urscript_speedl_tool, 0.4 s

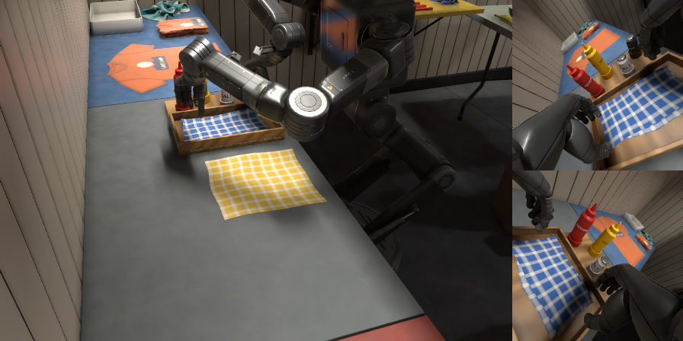R 1 569 1243, -2 100 2, -71 -3 71, 50, tips 15 14 124, 21 79 125, 4 79 125, -13 80 121, -28 82 109. L -167 568 1128, -1 100 2, 37 2 -93, 50, tips 15 -14 125, 21 -79 126, 4 -80 125, -13 -80 121, -28 -82 109. Base. Camera 688, 0 57 82, 100 0 0

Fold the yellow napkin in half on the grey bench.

speedl(in_tool([0.042, -0.055, -0.019, 0.00, 0.03, -0.62]), a=5) # right
rq_move(123) # right
set_thumb([0.000, 0.000, 0.000]) # right
set_index([0.000, 0.000, 0.000]) # right
set_middle([0.000, 0.000, 0.000]) # right
set_ring([0.000, 0.000, 0.000]) # right
set_little([0.000, 0.000, 0.000]) # right
speedl(in_tool([0.018, 0.173, -0.018, 0.01, -0.02, -0.57]), a=5) # left
rq_move(122) # left
set_thumb([0.000, 0.000, 0.000]) # left
set_index([0.000, 0.000, 0.000]) # left
set_middle([0.000, 0.000, 0.000]) # left
set_ring([0.000, 0.000, 0.000]) # left
set_little([0.000, 0.000, 0.000]) # left
set_base([0.000, 0.000, 0.000])
